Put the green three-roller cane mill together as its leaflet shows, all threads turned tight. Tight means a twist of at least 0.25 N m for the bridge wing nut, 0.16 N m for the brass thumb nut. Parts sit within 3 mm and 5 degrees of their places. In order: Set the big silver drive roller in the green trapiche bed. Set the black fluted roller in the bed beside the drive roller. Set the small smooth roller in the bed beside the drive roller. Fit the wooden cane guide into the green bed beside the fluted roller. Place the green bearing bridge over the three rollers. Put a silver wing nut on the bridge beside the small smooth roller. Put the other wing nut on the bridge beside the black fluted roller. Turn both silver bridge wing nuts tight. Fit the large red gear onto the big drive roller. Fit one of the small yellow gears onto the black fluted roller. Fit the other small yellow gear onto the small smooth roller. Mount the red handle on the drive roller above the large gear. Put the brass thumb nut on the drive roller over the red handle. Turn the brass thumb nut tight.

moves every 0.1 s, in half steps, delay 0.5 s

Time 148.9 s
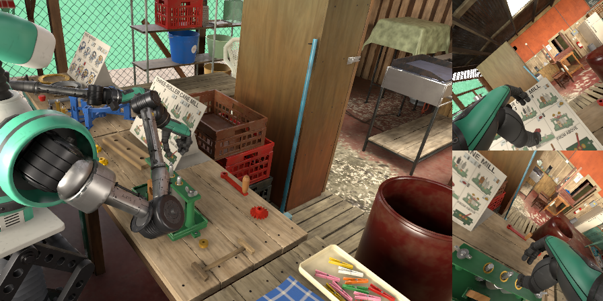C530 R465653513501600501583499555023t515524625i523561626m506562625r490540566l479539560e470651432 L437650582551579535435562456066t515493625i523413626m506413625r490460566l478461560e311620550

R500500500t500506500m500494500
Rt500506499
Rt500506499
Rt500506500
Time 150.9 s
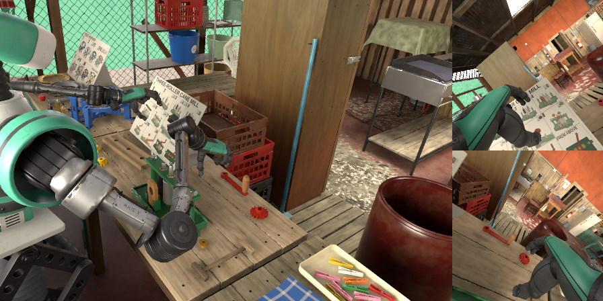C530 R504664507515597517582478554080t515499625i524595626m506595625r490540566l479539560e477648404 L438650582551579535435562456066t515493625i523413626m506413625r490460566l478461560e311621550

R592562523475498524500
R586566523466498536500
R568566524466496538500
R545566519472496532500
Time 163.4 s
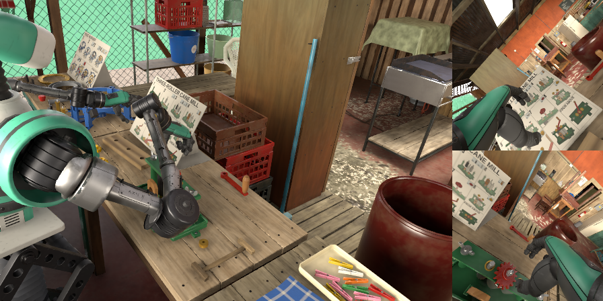C530 R471649512501600505578496563054t515512624i523582625m506582626r490540566l479539560e479643423 L415661589542582539419553475066t515494625i523413626m506413625r490460566l478461560e294612543

R564498490521474481500 L451530517479510525500
R571500488519472481500m500501500 L449534519477512525500
R587504485515464481500 L437546524472512528500
R605508480509456481500 L425556527470514526500
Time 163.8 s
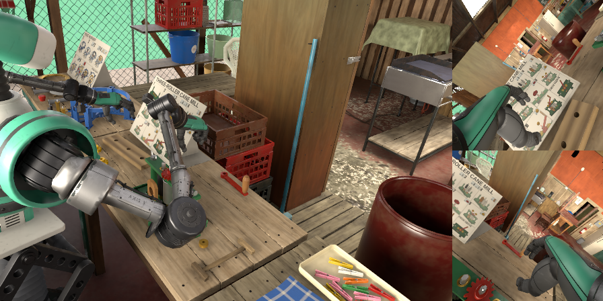C530 R484643511509596525564475573039t516521624i523575625m506575625r490541564l479539558e482640406 L402667593527592529408533479066t515494625i523413626m506413625r490460566l478461560e293606543

R613510477501456486500 L421564527475510520500
R611512475498458492500 L425564525485506511500
R605516476496460500500 L435570520494504506500
R595520476494464504500 L447570517
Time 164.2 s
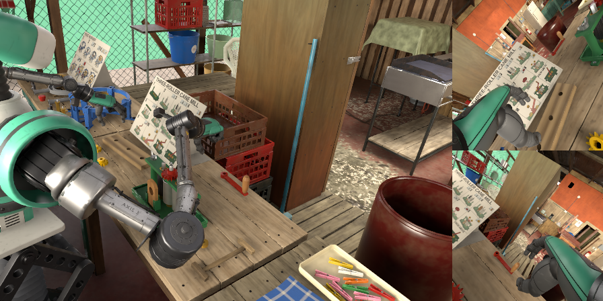C530 R499643509515591539542458581048t515515624i523578625m506578625r490540566l479539559e482634389 L390675597510599513402512483066t515494625i523413626m506413625r490460566l478461560e294606544

R567518482496472504500 L469558510
R541516487498480502500 L486542505
R522508493 L498522500
L498508498
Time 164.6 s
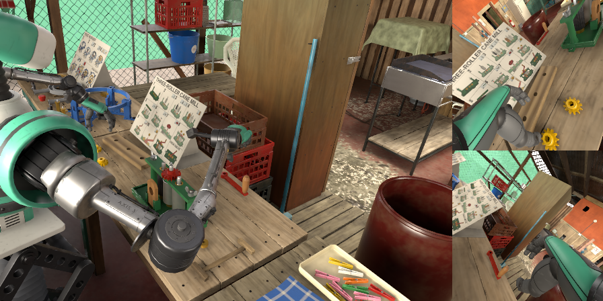C530 R519645505510590542516457589048t515515624i523578625m506578625r490540566l479539559e483628386 L377687602501600500401501487066t515494625i523413626m506413625r490460566l478461560e297609545

R500498500500500500500
R498500500
hold
hold
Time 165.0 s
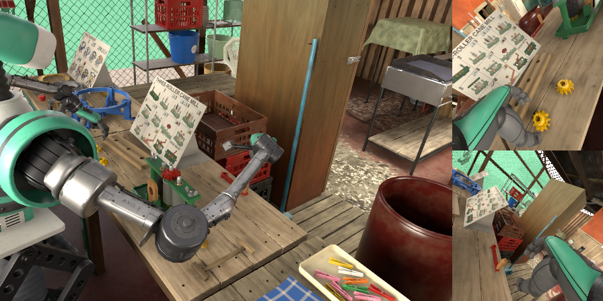C530 R531649501501591541501459591048t515515624i523578625m506578625r490540566l479539559e485631394 L371698604500600500401500488066t515494625i523413626m506413625r490460566l478461560e298612546

hold
L500512500500490500500
L500526500500482500500
L500538498500480500500
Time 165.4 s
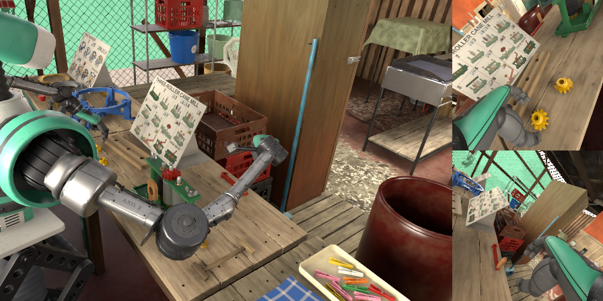C530 R532649501500591541501459591048t515515624i523578625m506578625r490540566l479539559e485631394 L371698603500600500401500488066t515494625i523413626m506413625r490460566l478461560e298612546

L500544498500482500500
L500540500
L500530500
L500514500
hold
